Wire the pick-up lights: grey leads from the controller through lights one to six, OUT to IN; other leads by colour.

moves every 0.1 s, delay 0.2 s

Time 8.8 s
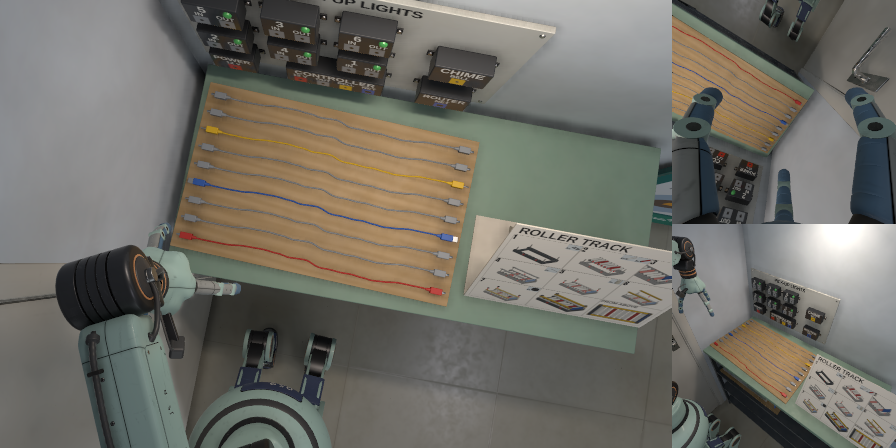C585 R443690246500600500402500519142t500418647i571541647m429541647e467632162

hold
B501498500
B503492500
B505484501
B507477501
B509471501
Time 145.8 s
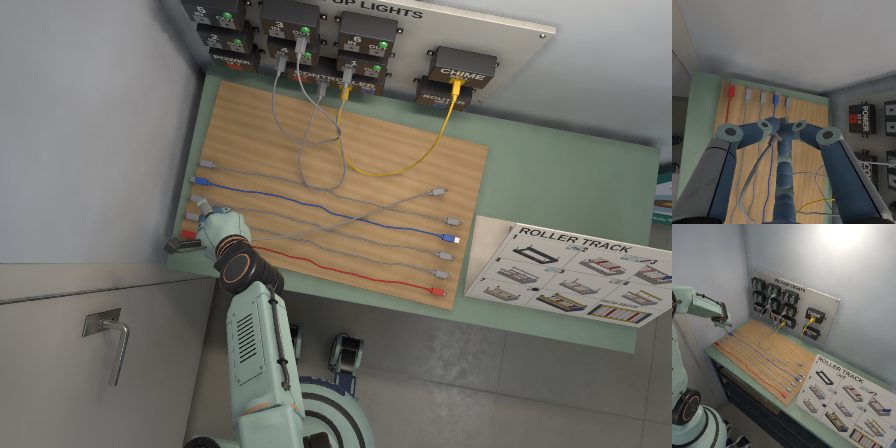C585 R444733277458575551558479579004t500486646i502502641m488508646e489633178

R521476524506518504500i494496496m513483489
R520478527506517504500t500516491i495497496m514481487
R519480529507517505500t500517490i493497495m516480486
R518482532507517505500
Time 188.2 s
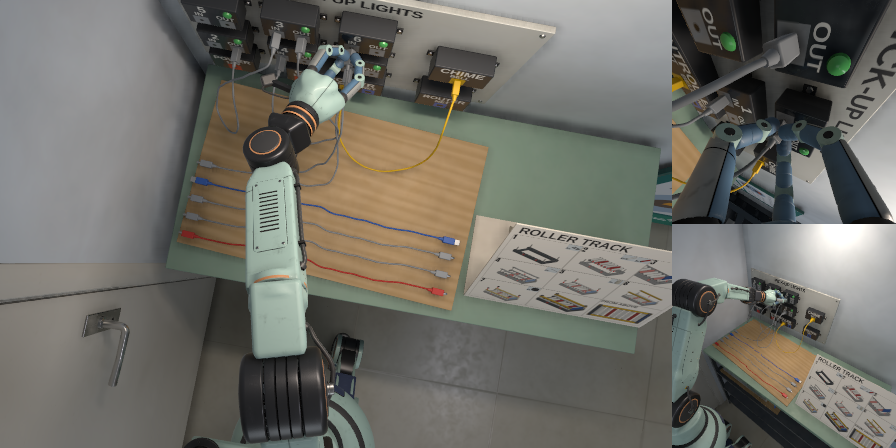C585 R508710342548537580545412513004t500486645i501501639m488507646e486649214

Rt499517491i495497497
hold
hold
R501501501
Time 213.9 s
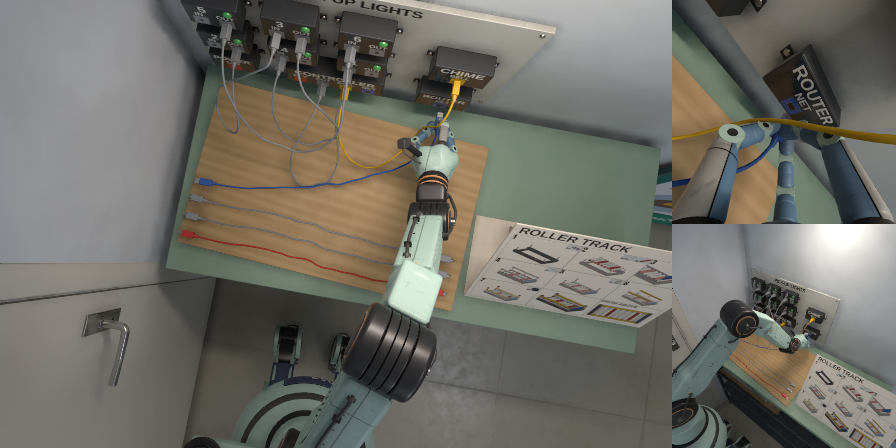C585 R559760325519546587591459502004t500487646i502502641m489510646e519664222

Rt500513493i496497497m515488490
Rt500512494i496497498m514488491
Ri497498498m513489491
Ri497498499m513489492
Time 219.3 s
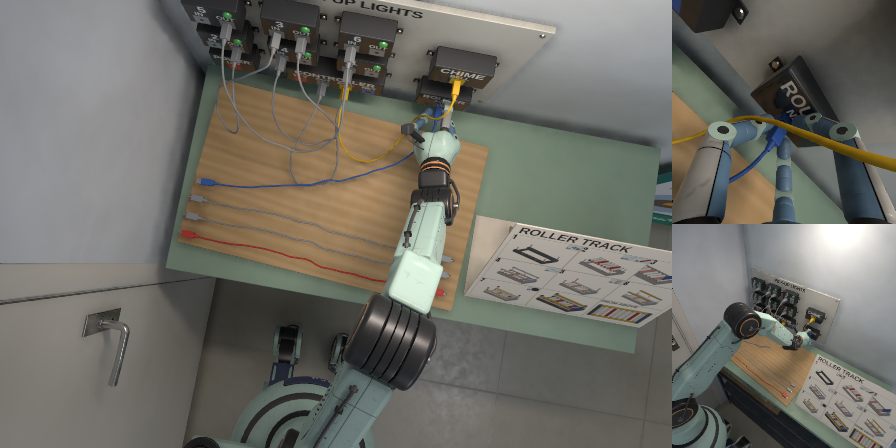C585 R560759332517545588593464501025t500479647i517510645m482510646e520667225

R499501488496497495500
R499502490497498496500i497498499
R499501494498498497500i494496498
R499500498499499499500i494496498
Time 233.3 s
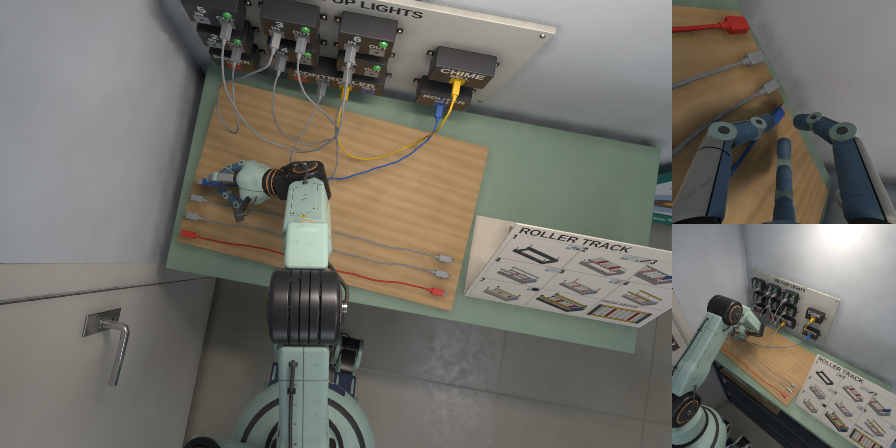C585 R439776297417555510484458589025t500479647i518510646m482511647e491673236

R488511502501500500500
R492510500
R496507500
R499504501
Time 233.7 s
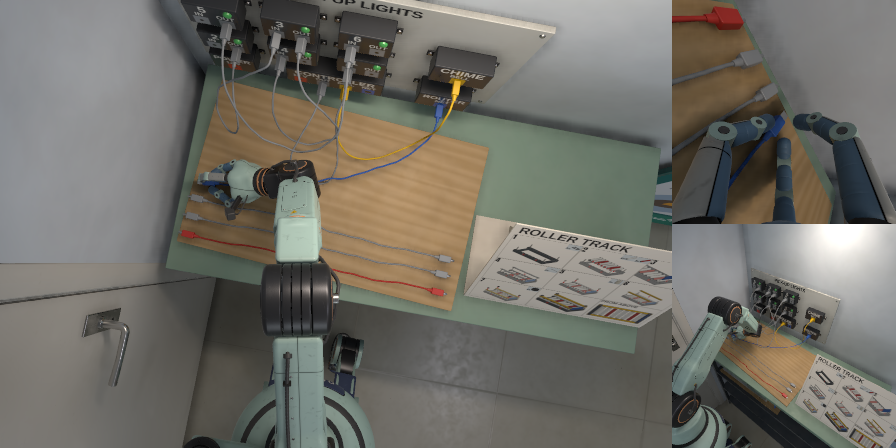C585 R433781297417554509483458589025t500479647i518510646m482511647e488677239

Rt500499500
hold
hold
Rt500498501
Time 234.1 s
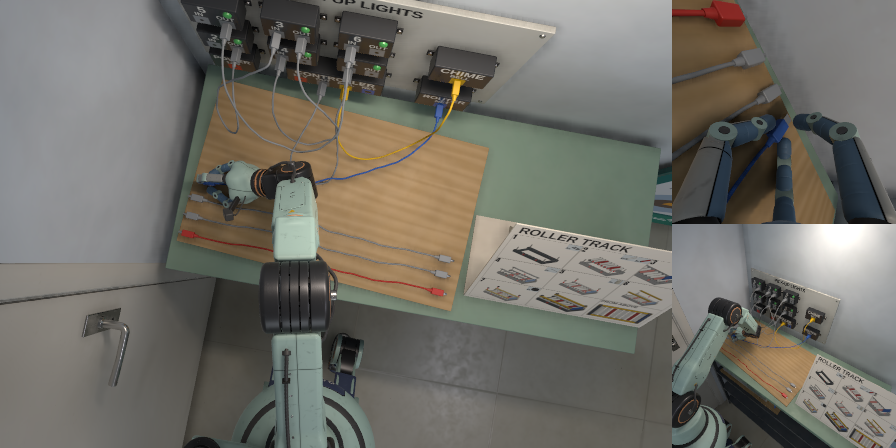C585 R432782297416554510483458589025t500480646i518510646m482511647e488678240

hold
Rt500497501
hold
hold
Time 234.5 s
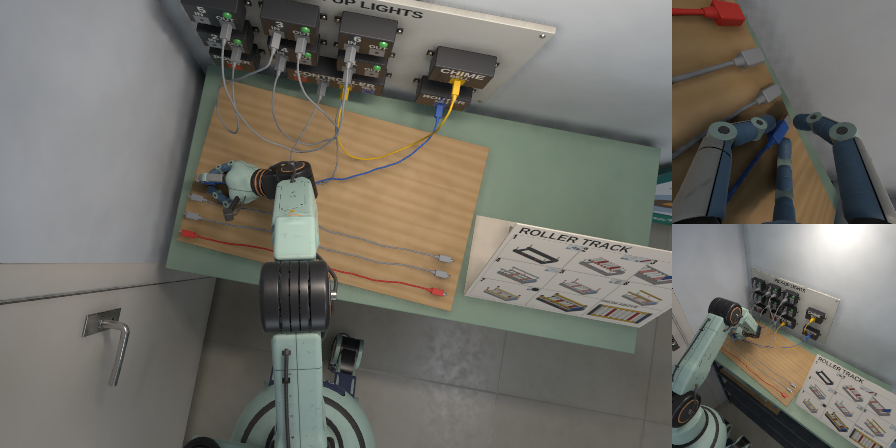C585 R432782298416554510483458589025t500480646i518510646m482511647e488678240

Rt500496502
hold
hold
hold
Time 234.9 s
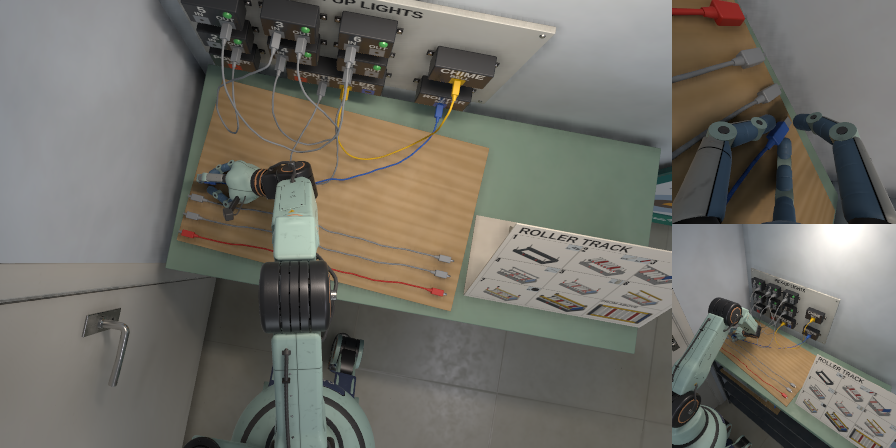C585 R432782298416554510483458589025t500480646i518510646m482511647e488678240

Rt500495501
hold
hold
Rt500495502
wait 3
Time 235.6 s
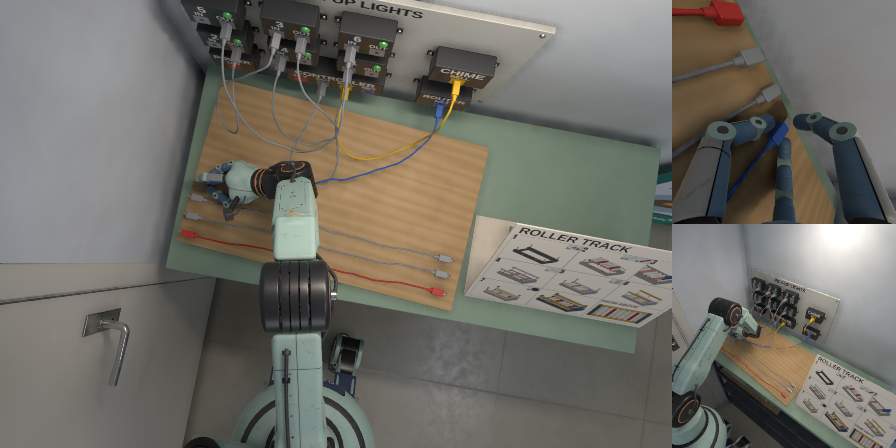C585 R432782298416554510483458589025t500479646i518510646m482511647e488678240

Rt500495502
Rt500497502i499500500m501499500
Rt500503501i496498500m505497500
Rt500505500
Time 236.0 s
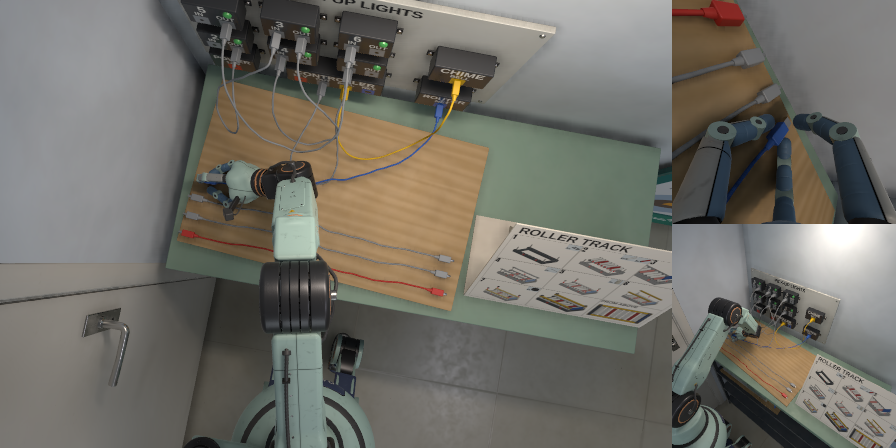C585 R432782298416554510483458589025t500479646i518510646m482511647e488678240

Rt500505500i496497500m505497500
Rt500506500i496497500m504497500
Rt500501499i499499499m503498498
Rt500507496i491495495m511493493
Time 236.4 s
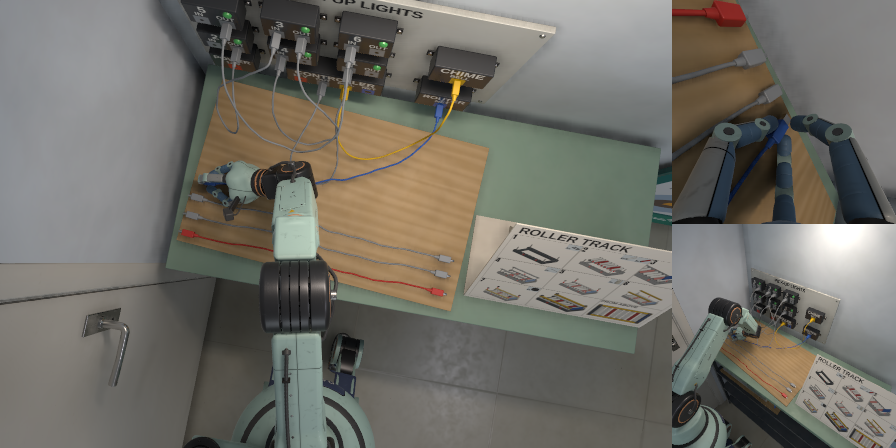C585 R432782298416554510483458589016t500484647i514508647m486509647e488678240

Rt500512493i485492490m518488488
Rt500509496i491495495m511492494
R502497499t500507497i499499499m505492496
R504492499t500508496i500500501m507490495
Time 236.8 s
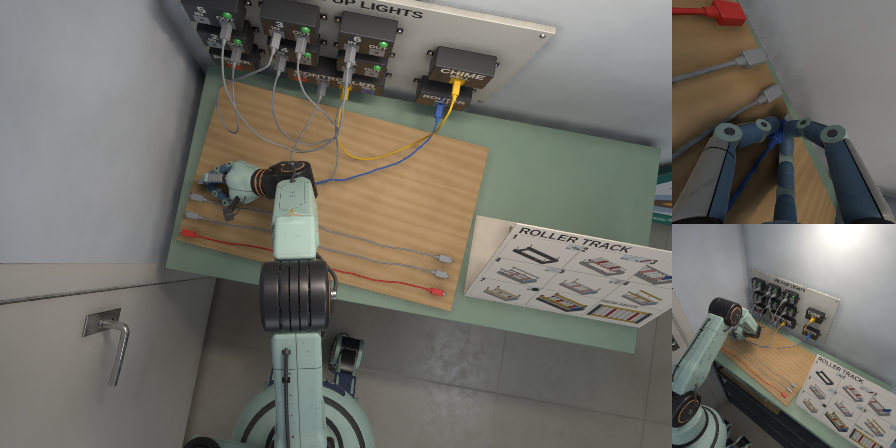C585 R432783298417554510483458589006t500485646i505503641m491509645e488678240

R509486499t500510495i498499499m509488493
R515481498500501500500t500511494i496498498m510487492
R522478495500505501500m509486492
R529478492500511501500
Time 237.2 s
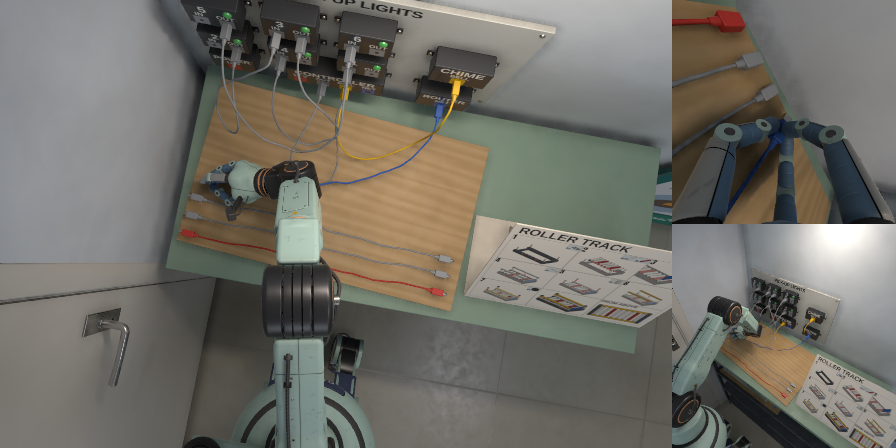C585 R435778297417554510483458589006t500485646i505503642m490509646e489676238

R535479490499516501500
R539479489499517501500
R541480489500518501500
R542481489500518502500m509485492
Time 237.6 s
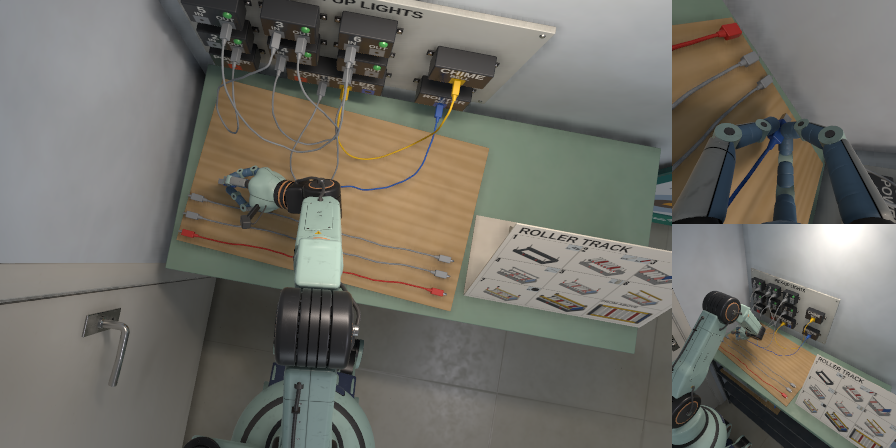C585 R448769294419553525501458591005t500485646i504502641m490509646e495665230

R543483490500518502500
R543486492500518501500t500512494m510484491
R543489494500518501500
R544491496500518501500i499500499m509485492
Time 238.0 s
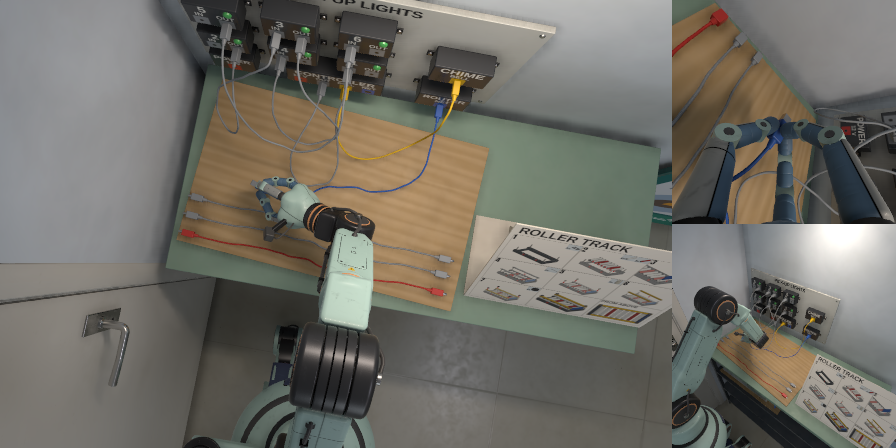C585 R467760291428551547527458587005t500485646i504502641m489508646e501654219

R544494498501518501500
R543497499501518501500
R544499500500518501500
R544500501500518501500t500513494i499499500m510484491
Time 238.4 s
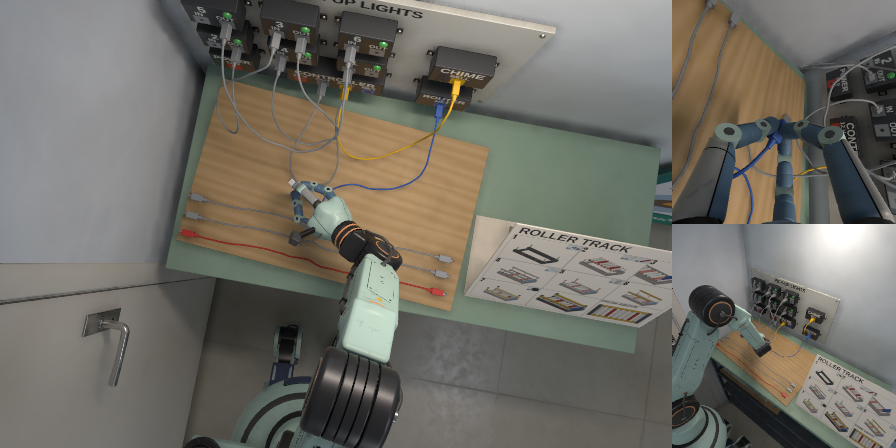C585 R487757290442549565550458576005t500485646i503502641m489508646e506649211

R542501505501519501500i500500501m509484492
R538502511501519501500t500514493i498499499m511483490
R530503520501518501500t500516492i497498498m513482489
R522503529501518500500t500517491i493496495m515481487
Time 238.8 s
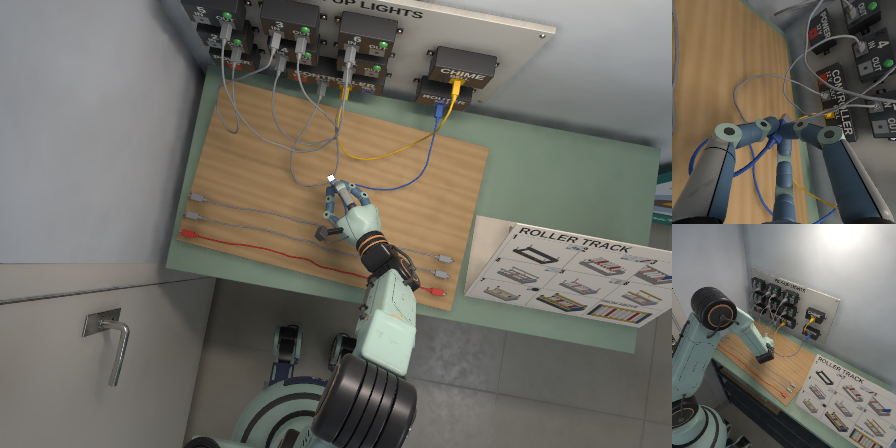C585 R506757292461548579570459559005t500485646i503502641m488507646e510649208

R515504537501519500500
R509503543501519501500
R506503545501518501500i495497497
R505503547502519500500
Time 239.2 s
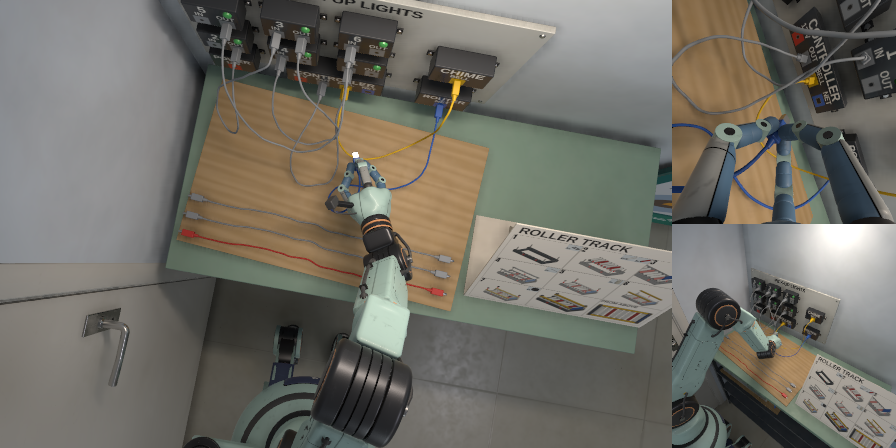C585 R516758306484547587583459537004t500485646i501501640m488507646e509651213

R503502544502518500500
R501502539501515500500
R500501532501512500500
R499500525501510500500i497498497
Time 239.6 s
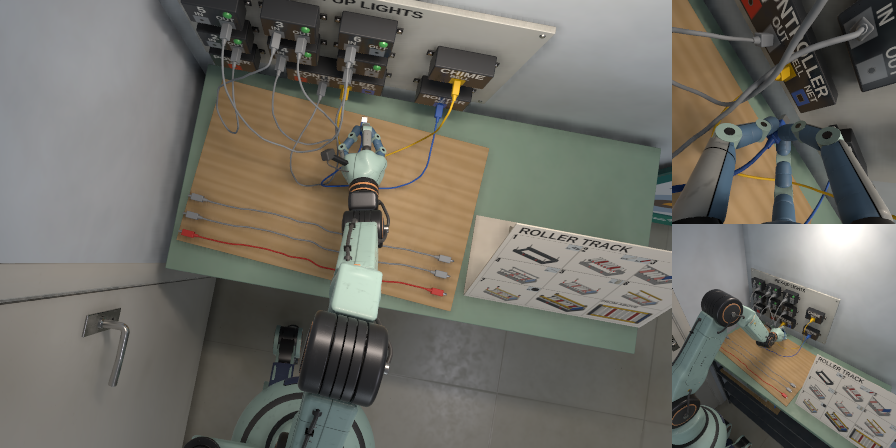C585 R519760325507545589590459513004t500485646i501501640m488506646e504657222

R499499516501506500500i493496495m522488486
R499499507t500515493i496498497m519490489
Rt500512494i499499499m515491491
Rm515490491
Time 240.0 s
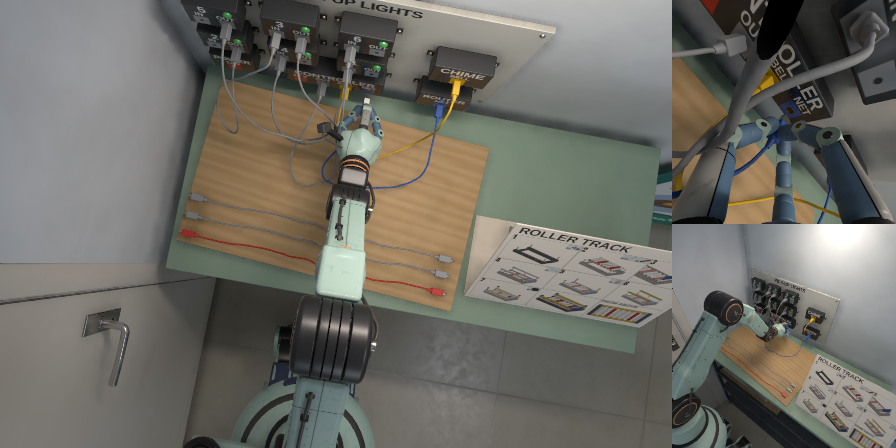C585 R520760334518544588591459502004t500485646i501501639m488507646e500662227

Ri498498499
hold
hold
hold
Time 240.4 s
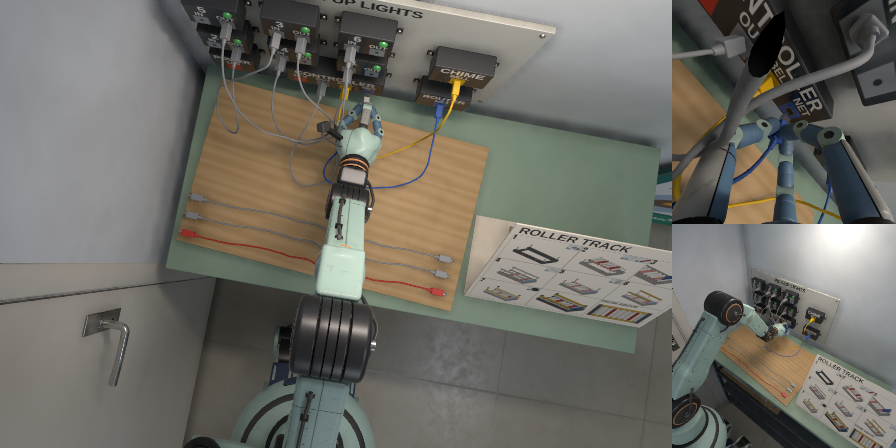C585 R520760334518544588591459502004t500486646i502502640m489509646e500662227

hold
hold
R500500502501501501500
R501500504502503501500
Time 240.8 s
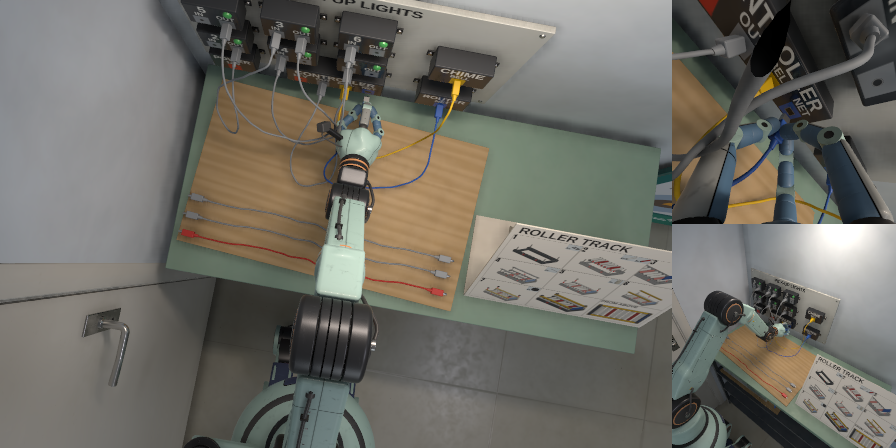C585 R520760334518544588591459502004t500486646i502502641m490509646e500662227

R501500506502503501500
R500500506
R501500504501500500500
R501500503
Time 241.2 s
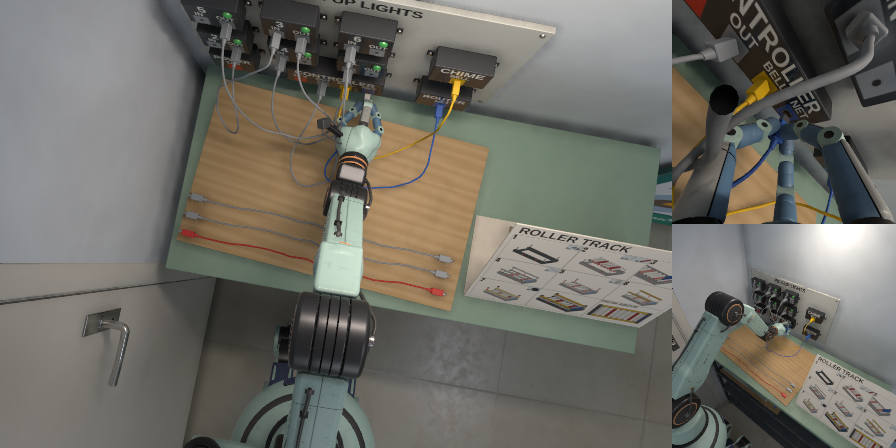C585 R520759336520542589592460498004t500486646i503502641m490510646e500663228

R501500503
R500500503
Rt500512494i496497497m515488490
Rt500514493i494496496m517487488
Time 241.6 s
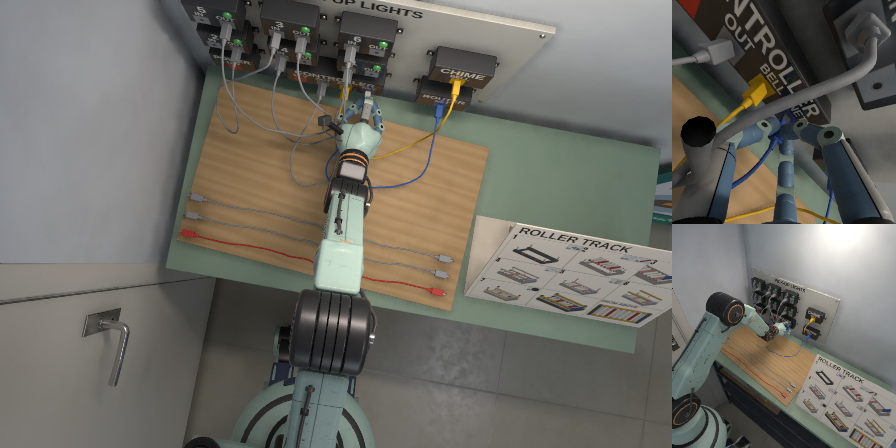C585 R521759337520541589592460498004t500486646i503502641m490510646e500664229

Rt500516492i492495494m519486487
Ri491494494m520485486
hold
R501501503501500500500
R501501505
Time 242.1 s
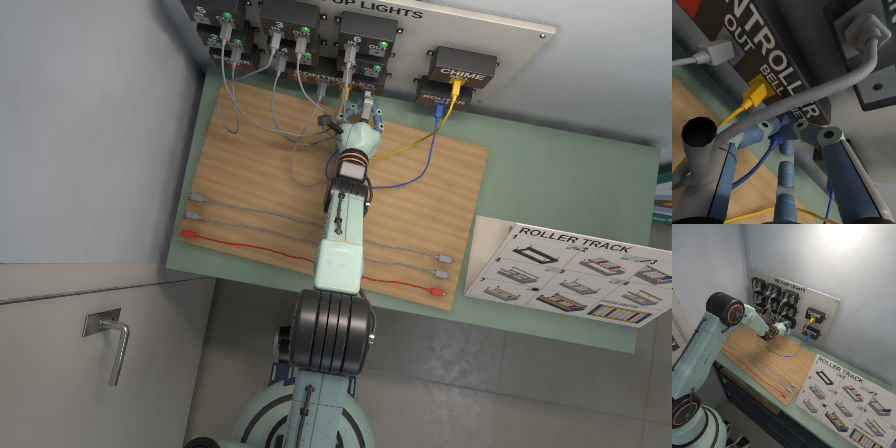C585 R520759338520541589592460498004t500487646i502502640m490510646e500664229

R501500506
R501500507
R502501507
R502501506
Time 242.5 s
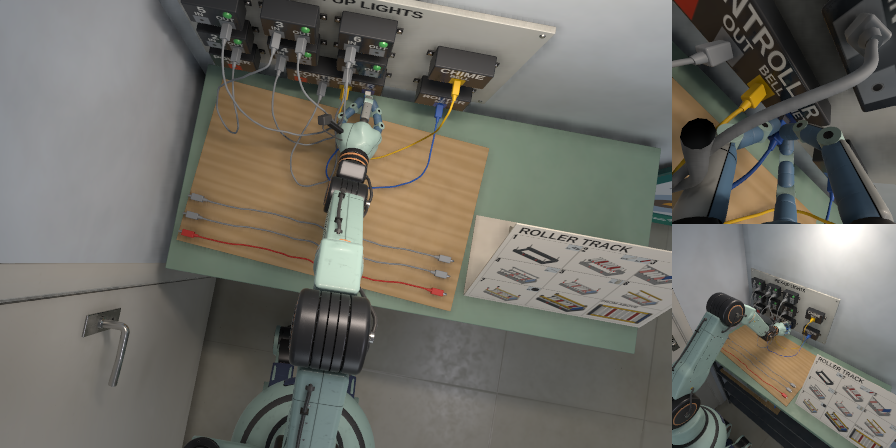C585 R521759338520541589592460498003t500487646i502502640m490510646e500665229

R502502507
hold
R501502507
hold
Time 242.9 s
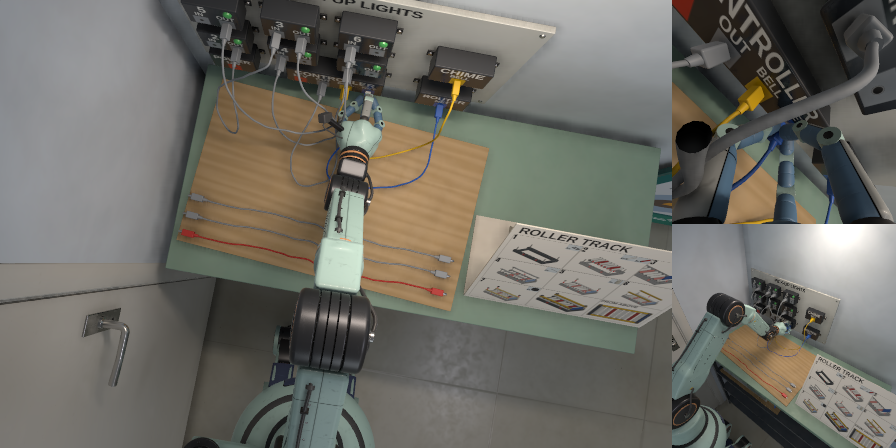C585 R521759339520541589592460498003t500487646i502502640m490510646e500665230

hold
R501501503
R500501501
R500500501
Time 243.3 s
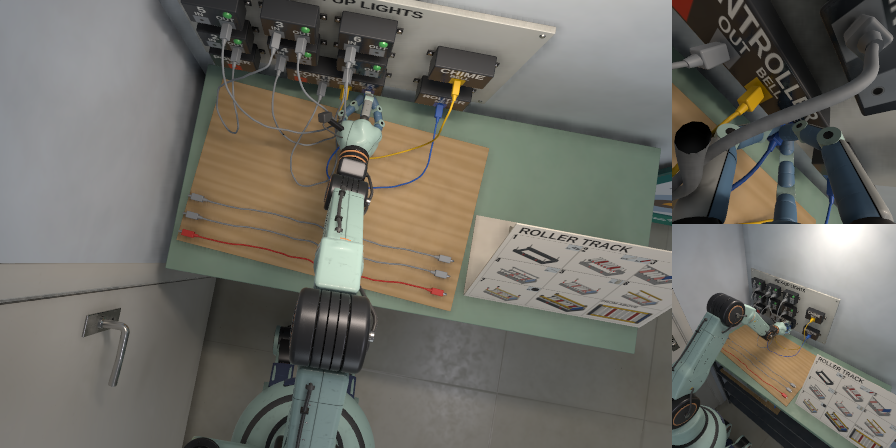C585 R521759339520541589592460498003t500487646i501502640m490510646e500665230

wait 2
Rt500514493i494496496m517486488
Rt500506496i503501501m507492494
Rt500496500i513507505m496499499
Rt500493501i517509507m492501501
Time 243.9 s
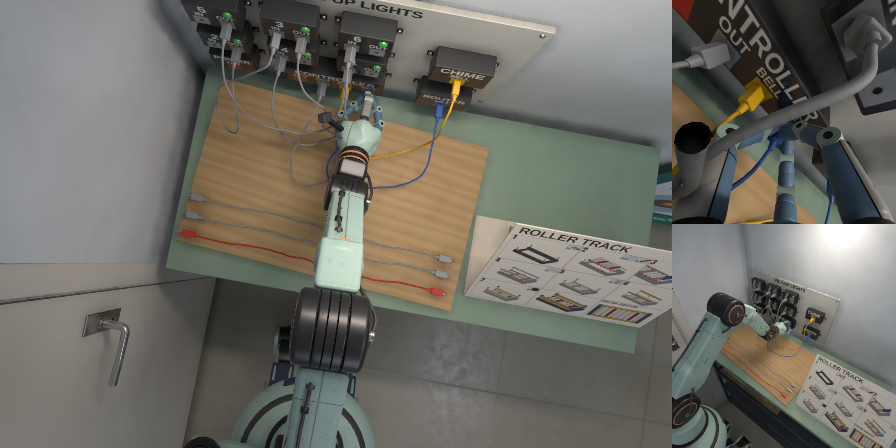C585 R521759339520541589592460498003t500486646i501502640m491510646e500665230

Rt500492501i515508506m491501501
Ri508504503m491501502
Rt500498500m496500500
Rm499500500
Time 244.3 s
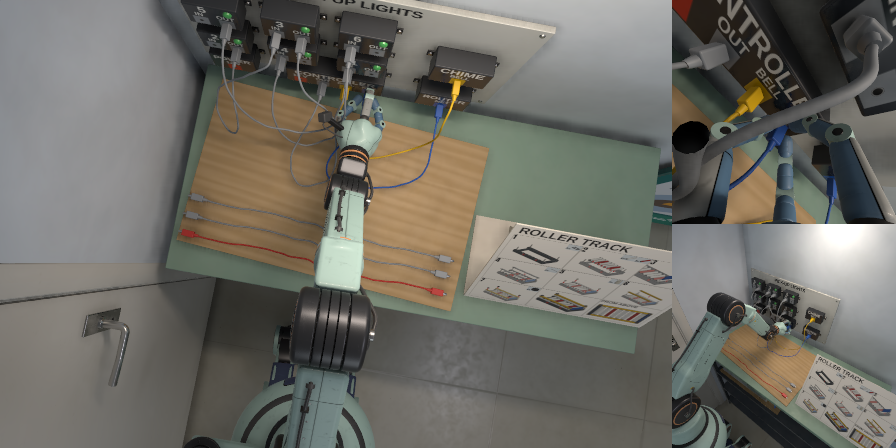C585 R521759339520541589592460498021t500480646i515509646m485510646e500665230

Rt500501500i501501500m501500500
hold
R500500499500499500500
R500500497499499499500
R500500495497499497500
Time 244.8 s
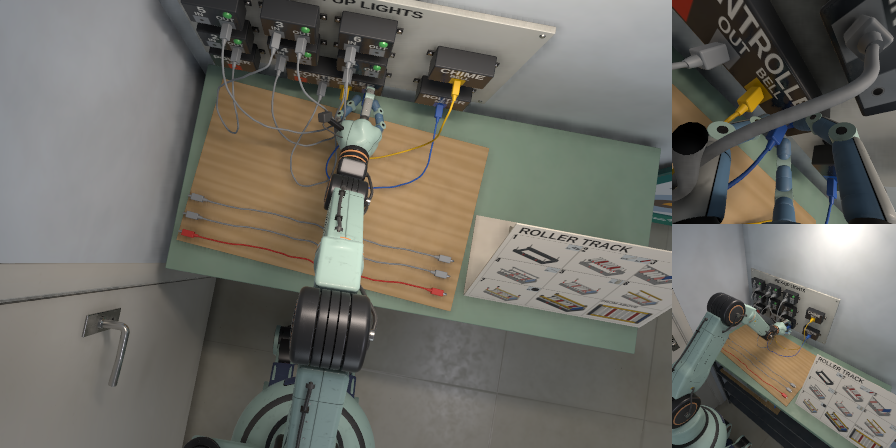C585 R521759339520541589592460498026t500479646i518510647m481511647e500665230

R499500494495498496500
R498501493494497496500
R498501492494497495500
R499501493495498496500
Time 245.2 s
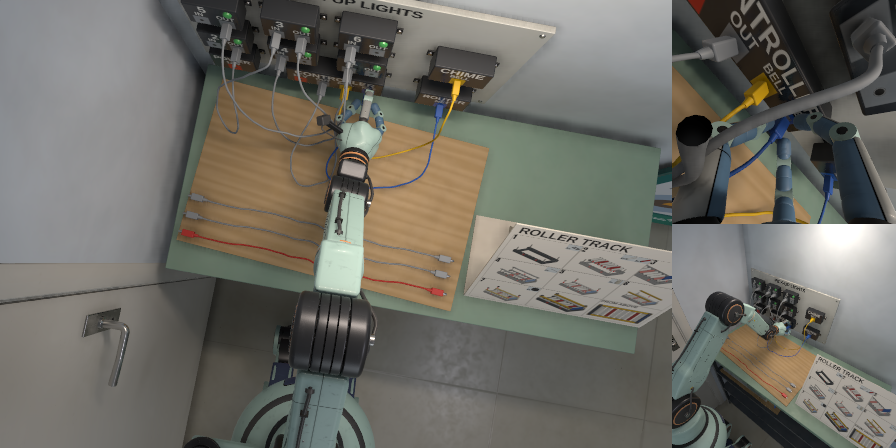C585 R520759337519544588590456502026t500479646i518511647m481511647e500664228

R499501495497498497500
R499501497498499498500
hold
hold
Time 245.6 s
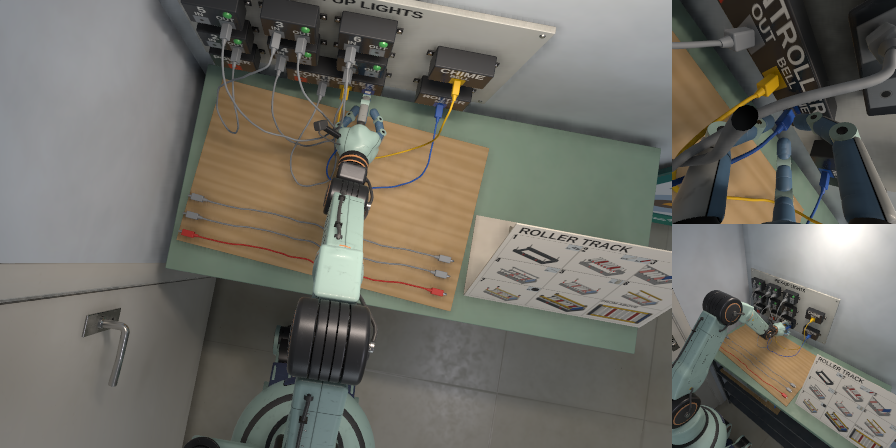C585 R520760334519548585587451508026t500479646i518511647m481511647e500661226

hold
R500500502500501501500t500505500i496497500m505497500
R500500503501501502500
R500501502501501502500t500505500i496497500m505497500
Rt500505500i495497500m505497500
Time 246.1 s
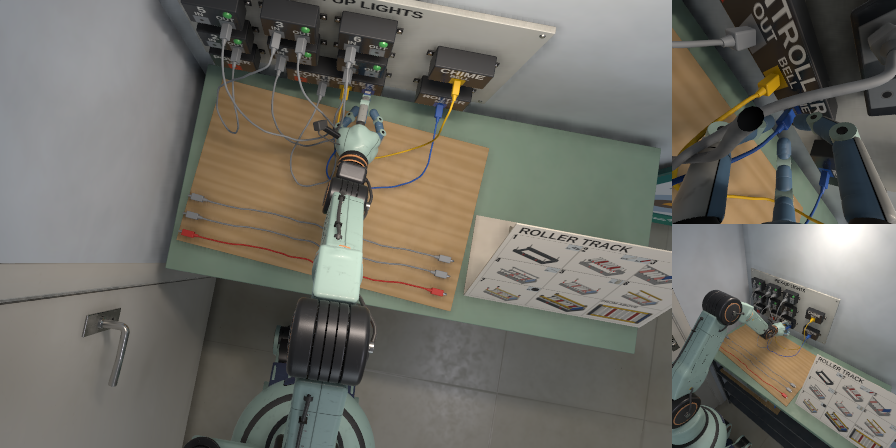C585 R520760334520549585587452508025t500480647i518510647m482510647e499661226

Rt500505500i495498500m505497500
Rt500499500i495498500m505497500
Rt500503499i496498498m505497498
Rt500506497i494496496m508496495
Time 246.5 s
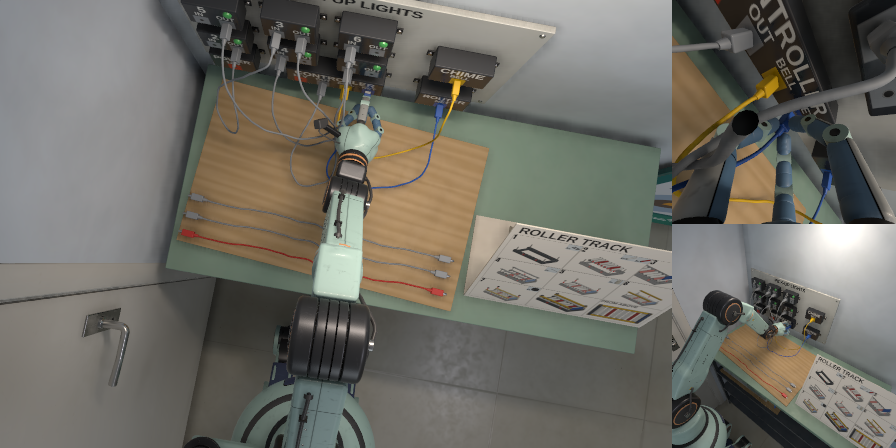C585 R520760335519549585588453507012t500486647i512507647m488507647e499662227

Rt500509497i494496496
Rt500507497
Ri496498498
Ri497497498m505496497
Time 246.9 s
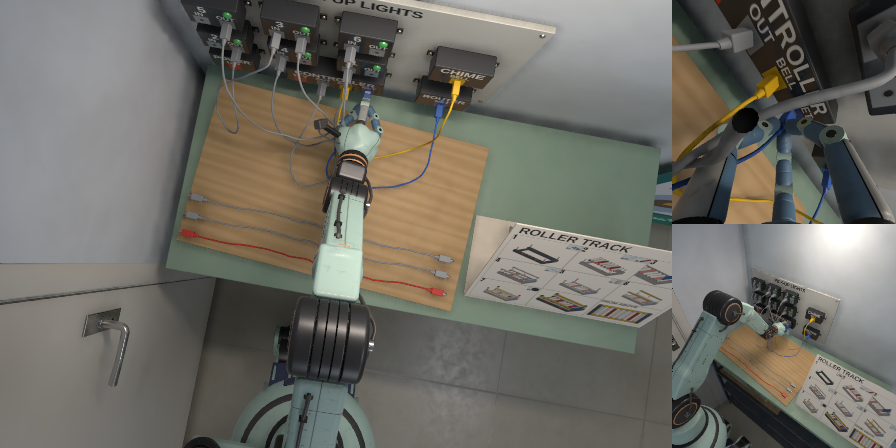C585 R520760335519549585588453507007t500486647i508505645m490505646e499662227

hold
R501499501
R501498501
R501498502m505496498
R501499504
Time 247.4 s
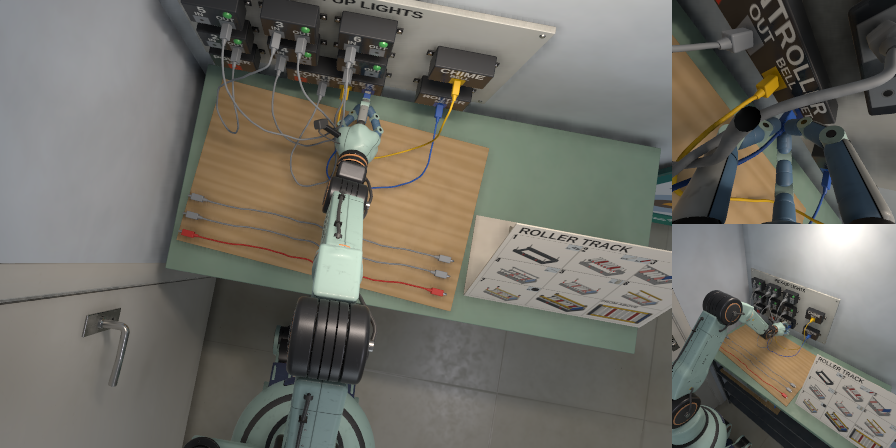C585 R520760335519549585588453507006t500487646i508505645m491506646e499662227

R501500505
R501500506
R502500508
R502500509
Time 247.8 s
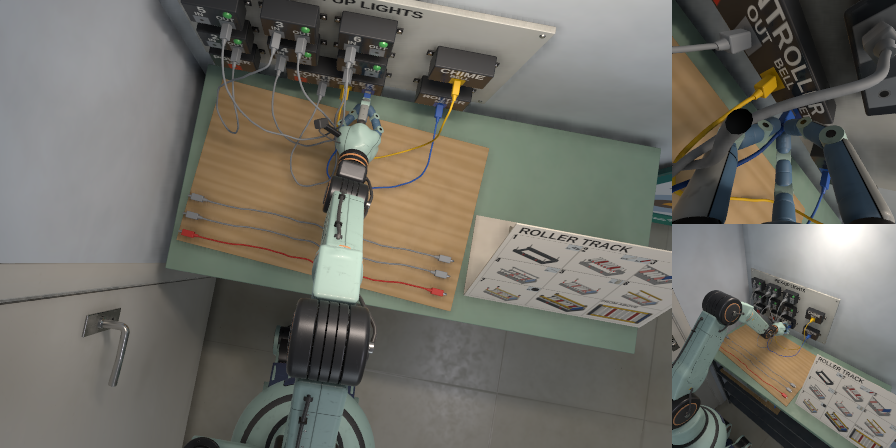C585 R520759335519549585588453507005t500487646i508504645m490505646e499662226

R502500510t500507497i499498499
R502500511
R503500511t500506498i497499499m507498497
R503500512
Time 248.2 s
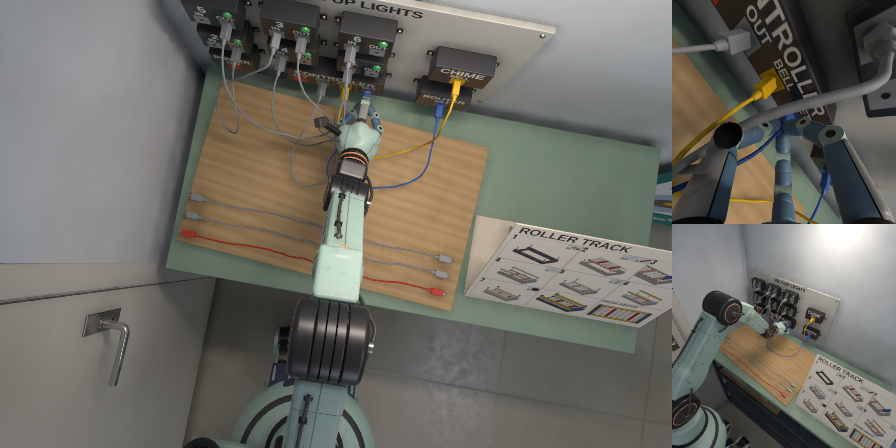C585 R520760335519549585588453507005t500486646i507504644m490504646e499662227

R502500510
hold
hold
hold
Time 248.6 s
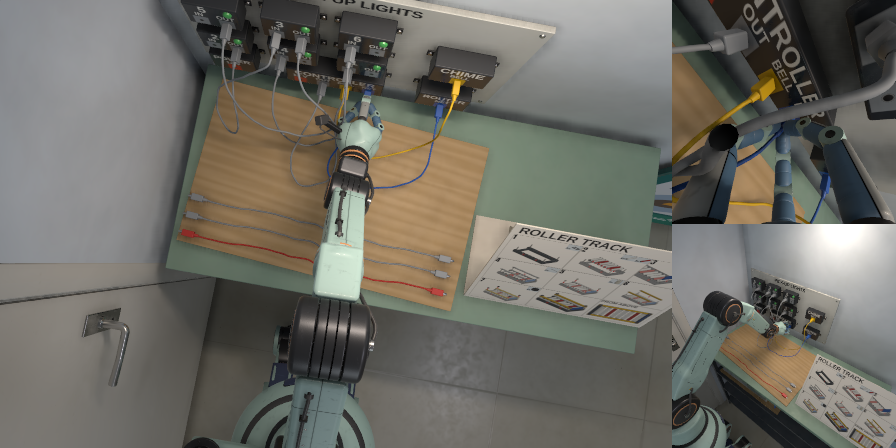C585 R520760336519549585588453507005t500487646i507504644m489505646e500663227

hold
R501500504
R500500499
R500500499
R500500500501500500500
Ri496497498m507496497
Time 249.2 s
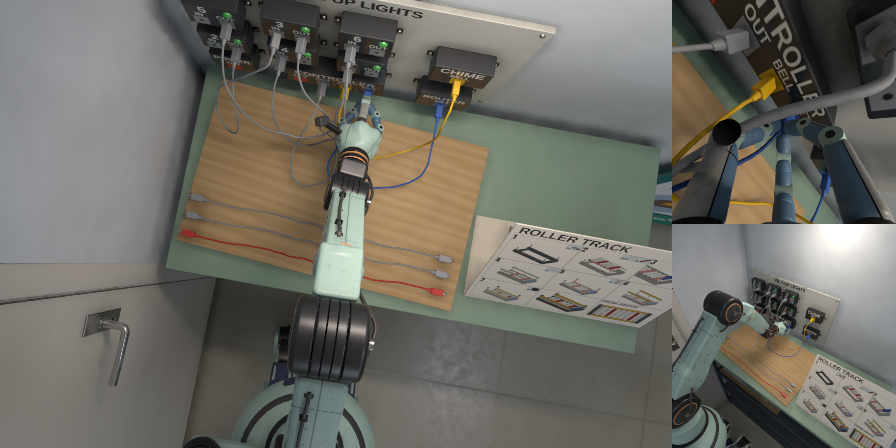C585 R520760336519549585588453507005t500487646i507505645m490505646e500662227

Rm507496496
Rt500504498i497498498m505497497
Rt500501499i499500499m502499499
Rt500499500i501501500m499501500
R500498498t500497500i503502500m497502500
R499496494t500495500i505503500m495503500
R497493487t500492500i509505501m492505500
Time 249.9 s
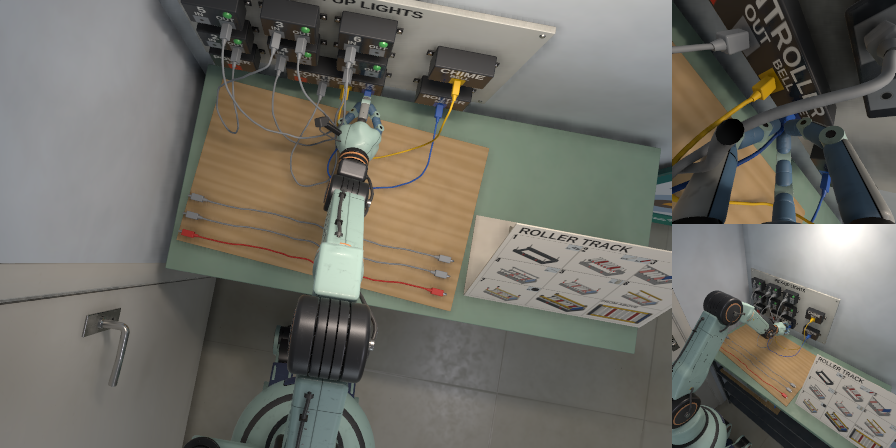C585 R520760336519548585588453507007t500486646i508505645m489506647e500662227

R496491480t500494500m494504500
R494490474t500497500i506503502
R493490470500501500500
R493491468500506500500i502501501
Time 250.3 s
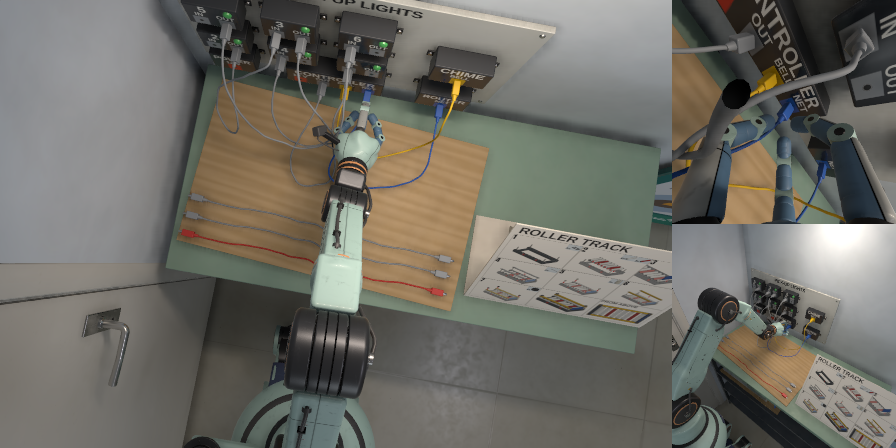C585 R519756329519548586588453507023t500479646i515509645m483510646e499658223

R494494467499511501500
R494494465499515501500
R494494462499517501500
R495494459499518500500
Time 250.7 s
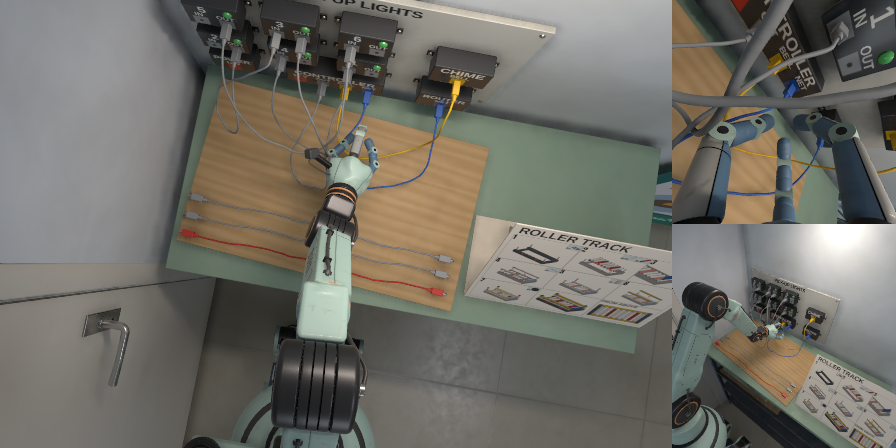C585 R516753315528549583589454497025t500479646i518511647m482511646e495651215

R497496459499519500500
R500498461499519501500
R504499463499518501500
R507501463499519501500
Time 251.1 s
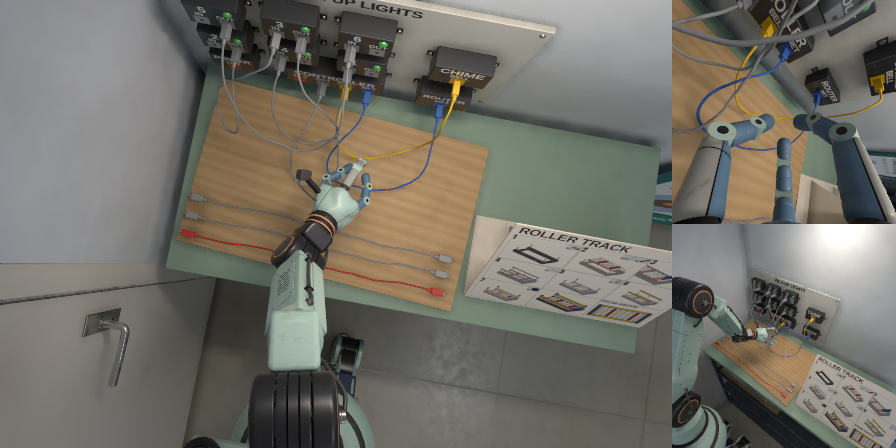C585 R516750297549549572585454474025t500479646i518511647m482511646e489645207

R509504464499519501500
R512506465499519501500
R516507465500519501500
R519509467500519500500
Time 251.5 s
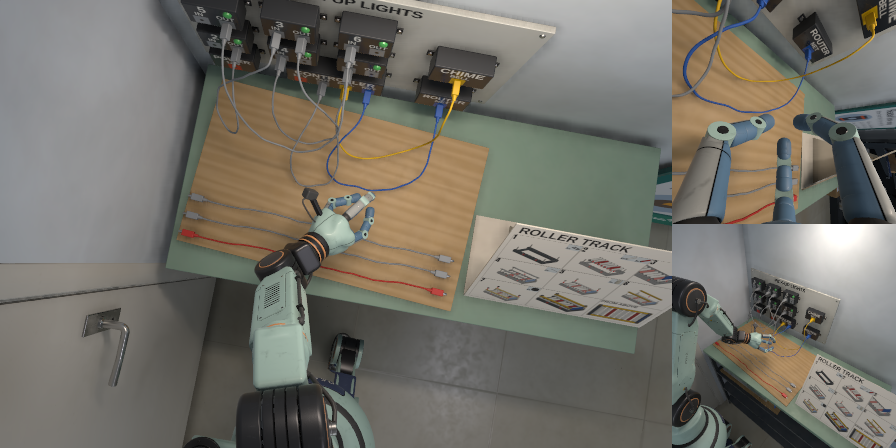C585 R519751280566551556575455452025t500479646i518511647m482511646e487643203

R521511468499519500500
R523512468499519501500
R523512468500518501500
R523512468500518501500
